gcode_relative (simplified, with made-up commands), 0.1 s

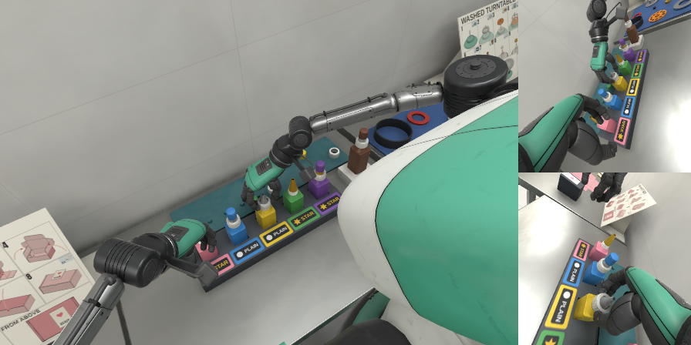R 481 -5 124, 0 -1 -100, 28 96 -1, 27, tips 15 25 124, 24 67 125, 7 68 125, -10 40 60, -21 40 54. L 372 197 214, 0 0 -100, -70 71 0, 40, tips 14 -20 124, 24 -74 125, 6 -75 126, -10 -40 66, -21 -39 60. Base. Camera 45 194 776, 61 -27 -74, -50 -86 -10

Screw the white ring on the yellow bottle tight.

T1 G91 G1 X-0.2 Y-0.5 Z-0.1 A-0.1 B0.1 C-6.7 S12.4
T1 M100 (ring) 0.0 0.5 -1.3
T1 M100 (little) -0.2 0.7 -1.0
T2 G91 G1 X0.0 Y0.0 Z0.0 A0.0 B0.0 C0.0 S39.3
